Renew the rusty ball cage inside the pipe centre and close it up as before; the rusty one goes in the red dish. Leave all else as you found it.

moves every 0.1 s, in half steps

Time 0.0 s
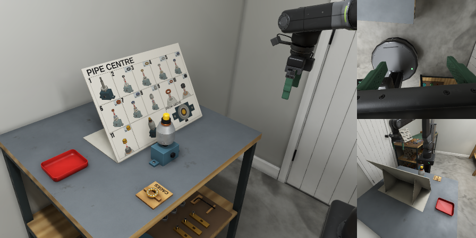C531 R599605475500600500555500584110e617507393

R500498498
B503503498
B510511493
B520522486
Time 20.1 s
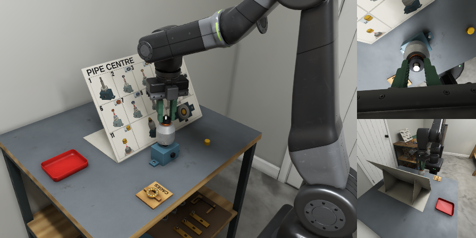C531 R497615438500600501589500547026e553509381

R504496498500386500500
R504496498500388500500
R504496498500388498500
R504496498500388498500
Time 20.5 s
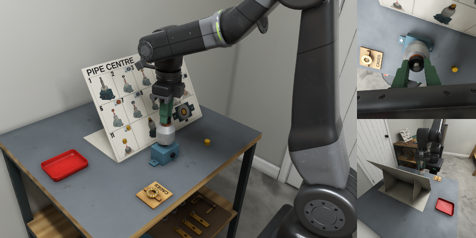C531 R497615437500600500524500597026e553509381

R504496498500388498500
R504496498500388500500
R504496498500386500500
R504496498500386500500
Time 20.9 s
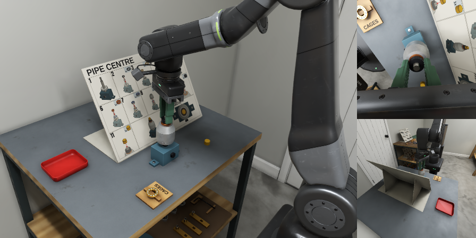C531 R497615437500600500444500583026e553509381

R504496498500388500500
R504496498500388500500
R504496498502388500500
R502496498502388500500
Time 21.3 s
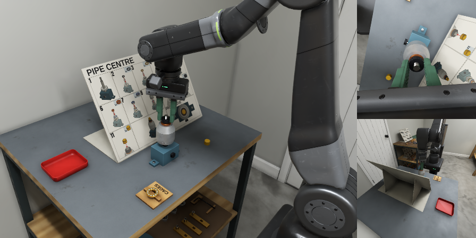C531 R497615437500600500401500514026e554509381

R502496498500388500500
R502496498500388500500
R502496498500394500500
R502496498500432500500
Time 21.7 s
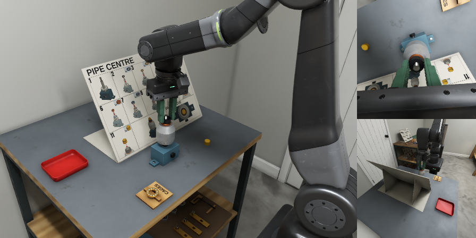C531 R497615437500600500422500438026e553509381

hold
hold
hold
R502496498500500500510
R502496498500500500509
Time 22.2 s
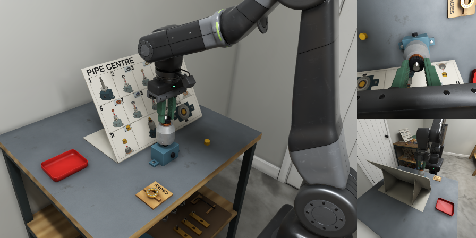C531 R497615437500600500429500430026e554509381

hold
hold
R502500500500526500500
R502500500500570500500
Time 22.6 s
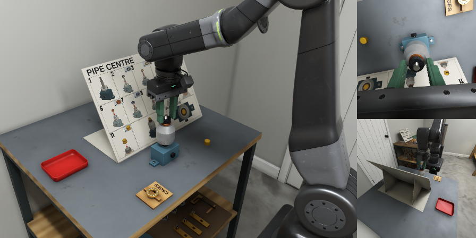C531 R497615437500600500420500440035e554509381

R502498500500600500500
R502498498500610500500
R502500498500612500500
R500500500500612500500
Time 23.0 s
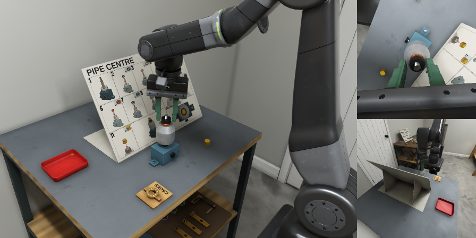C531 R497615437500600500402500518035e554509381

R500500500500612500500
R502498498500614500500
R502498498500614500500
R502498500500612500500
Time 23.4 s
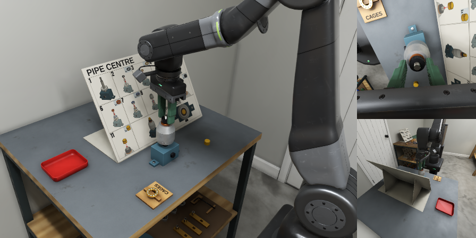C531 R497615437500600500448500585035e553509381

R502500500500612500500
R502500498500612500500
R502500498500612500500
R502498500500612500500
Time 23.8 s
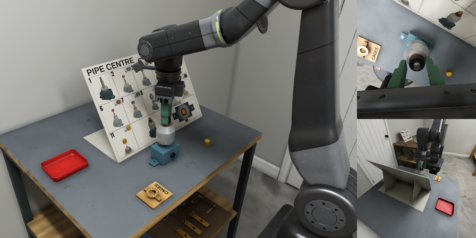C531 R497615437500600500528500596035e553509381

R502498500500612500500
R500498498500612500500
R500500498500612500500
R502500500500614502500
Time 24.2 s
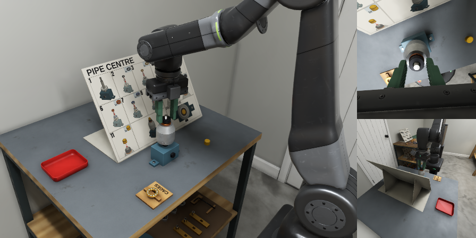C531 R497615437500600500590500544035e553509381

R502500500500614502500
R502498498500612500500
R502498498500612500500
R502498498500612500500
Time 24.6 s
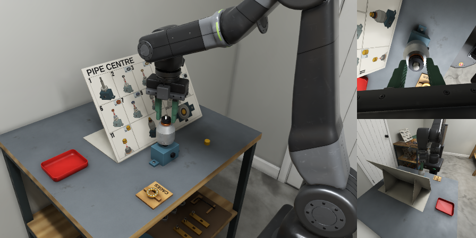C531 R497615437500600500593500462035e553509381

R502500500500612500500
R502500500500612500500
R502498500500612500500
R502498498500612500500
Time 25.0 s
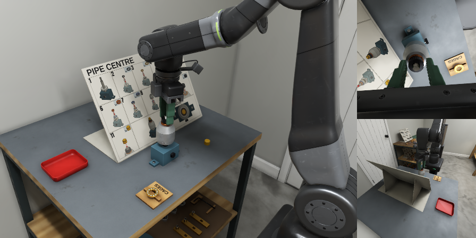C531 R497615437500600500534500406035e553509381

R500500498500612500500
R500500498500612500500
R502498500500588500500
R502498500502544500500
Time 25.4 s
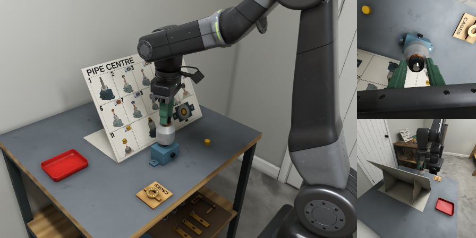C531 R497615437500600500466500406035e553510381

hold
hold
R502498498500500502465
hold
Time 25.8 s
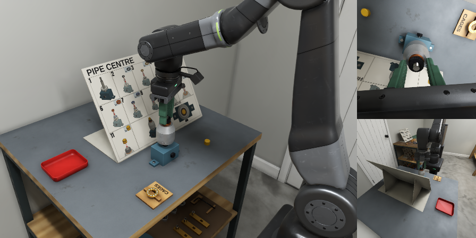C531 R497615437500600500464500407035e553509381

hold
hold
hold
hold
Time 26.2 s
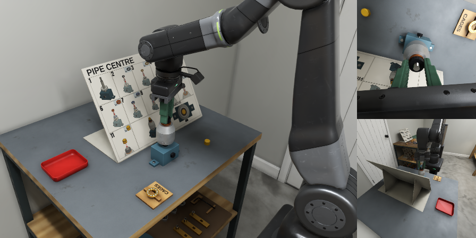C531 R497615437500600500464500407027e554509381

R502500498500474500500
R502498498500430500500
R502498498500398498500
R502498498500388498500
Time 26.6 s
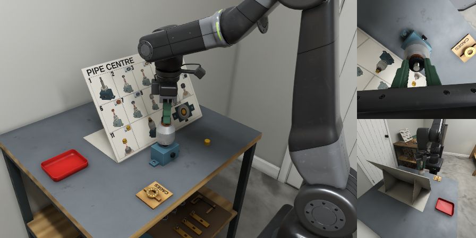C531 R497615437500600500518500402027e554509381

R502496498500388500500
R502496498500388500500
R502496498500388500500
R502496496500388500500
